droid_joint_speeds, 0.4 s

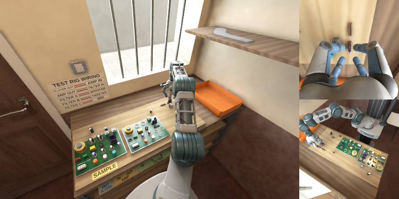R joints 49 -19 52 51 -2 77 15, 617 -378 86, 0 1 -100, 73 -69 -1, 41, tips 0 -30 157, 30 0 157, 0 30 158, -30 0 157. Torso joints 573. Base. Camera 16 124 714, 67 -35 -65, -46 -89 0

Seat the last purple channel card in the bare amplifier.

[-0.01, 0.02, 0.03, -0.05, 0.00, 0.02, -0.01, 0.75, 0.000, 0.000, 0.000, 0.000, 0.000, 0.000, 0.000, 0.000, 0.000, 0.000, 0.000, 0.000, 0.000, 0.000, 0.000, 0.000]
